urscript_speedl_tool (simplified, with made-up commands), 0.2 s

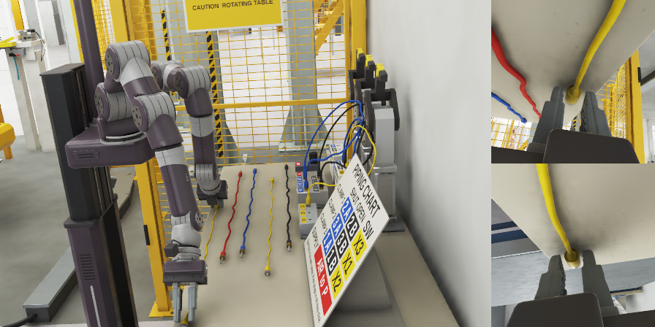R -195 680 1007, -4 75 -67, 100 1 -5, 22. L -156 681 1659, 4 75 66, -100 -1 7, 22. Base. Camera 702, -3 31 95, 100 8 0

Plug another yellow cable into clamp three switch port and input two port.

right: speedl(in_tool([-0.002, 0.001, -0.002, 0.00, 0.00, 0.00]), a=5)
right: rq_move(255)
left: speedl(in_tool([-0.001, -0.002, -0.001, 0.00, 0.00, 0.00]), a=5)
left: rq_move(255)
set_base([0.000, 0.000, 0.00])
